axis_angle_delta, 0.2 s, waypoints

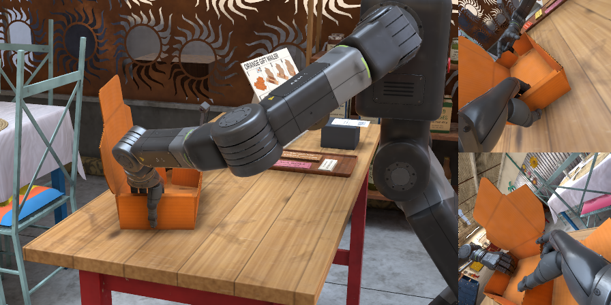R 555 -27 81, -29 95 -11, 96 29 0, 66, tips 18 -8 124, 16 102 125, 6 44 74, -10 40 66, -22 39 59. L 485 216 23, 0 0 -100, -26 97 0, 15, tips 15 -35 124, 21 -65 125, 5 -64 124, -12 -65 121, -27 -66 110. Base. Camera -70 1402 574, 29 -91 -29, -95 -31 0

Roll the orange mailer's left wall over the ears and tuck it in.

right position: -0.1 0.0 -0.3; rotation: -0.93 0.35 -0.08 0.2; gripper: 6.5; thumb: -0.4 0.1 0.0; index: -0.1 -0.1 0.0; middle: 0.0 0.0 0.0; ring: 0.0 0.0 0.0; little: 0.1 0.1 -0.1
left position: 0.0 0.0 0.0; rotation: 0.45 0.89 -0.04 0.1; gripper: 1.2; thumb: 0.0 -0.1 0.0; index: 0.0 0.0 0.0; middle: -0.1 0.1 0.0; ring: 0.0 0.0 0.0; little: 0.0 0.0 0.0
base: 0.0 0.0 0.0
